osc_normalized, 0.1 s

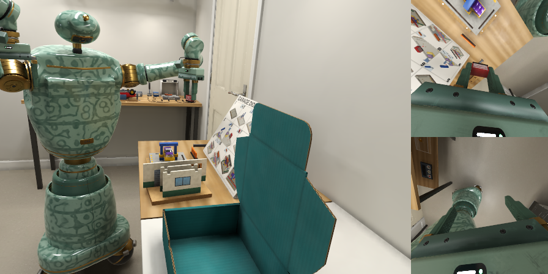R 339 -268 296, 0 0 -100, 0 -100 0, 110. L 492 323 249, 0 0 -100, -100 -4 0, 35. Base. Camera 1346 -387 410, -69 66 -29, 68 73 6

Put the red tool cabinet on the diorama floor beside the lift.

[0.000, 0.000, 0.000, 0.000, 0.000, 0.000, -1.00, 0.000, 0.000, 0.000, 0.000, 0.000, 0.000, 0.45, 0.049, -0.055, 0.025]
